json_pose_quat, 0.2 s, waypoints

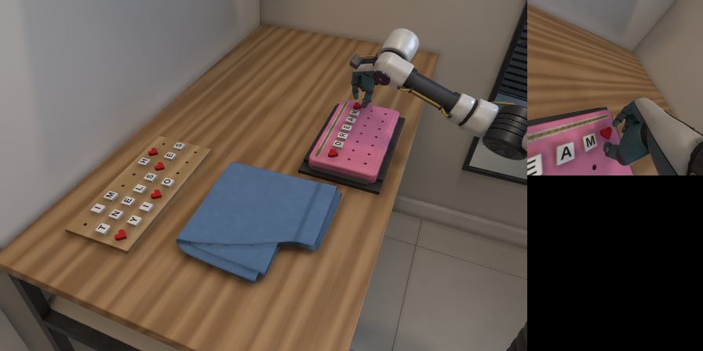R 500 -682 74, 0 -2 -100, 46 -89 1, 18, tips 15 23 124, 15 70 126, 6 43 73, -10 41 65, -22 40 59. Base. Camera 607 419 710, 11 -75 -65, -99 -15 0
{"arm": {"position": [0.500, -0.682, 0.074], "rotation": [0.007, 0.971, 0.239, -0.002], "gripper": 0.018, "thumb": [0.015, 0.023, 0.124], "index": [0.015, 0.070, 0.126], "middle": [0.006, 0.043, 0.073], "ring": [-0.010, 0.041, 0.065], "little": [-0.022, 0.040, 0.059]}, "base": [0.000, 0.000, 0.000]}

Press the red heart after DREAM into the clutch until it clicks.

{"arm": {"position": [0.491, -0.667, 0.073], "rotation": [0.006, 0.971, 0.240, -0.002], "middle": [0.006, 0.044, 0.074], "ring": [-0.010, 0.040, 0.065], "little": [-0.021, 0.040, 0.059]}}
